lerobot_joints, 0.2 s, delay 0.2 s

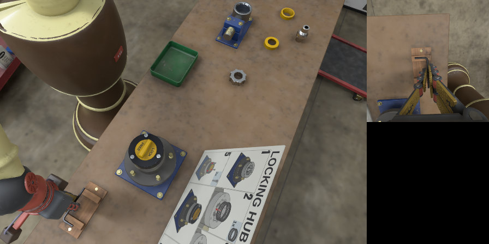R joints 59 30 32 81 -2 37 -139, 339 -530 48, -2 -1 -100, -99 13 2, 4. Torso joints 257. Camera 629 -487 726, -13 38 -91, 94 35 1
{"j1.pos": 59.1, "j2.pos": 29.7, "j3.pos": 31.7, "j4.pos": 81.5, "j5.pos": -2.5, "j6.pos": 37.1, "j7.pos": -139.4, "grip.pos": 3, "t1.pos": 256.6}

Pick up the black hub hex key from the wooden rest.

{"j1.pos": 56.1, "j2.pos": 34.2, "j3.pos": 29.3, "j4.pos": 77.6, "j5.pos": -16.5, "j6.pos": 50.9, "j7.pos": -126.2, "grip.pos": 0, "t1.pos": 256.5}
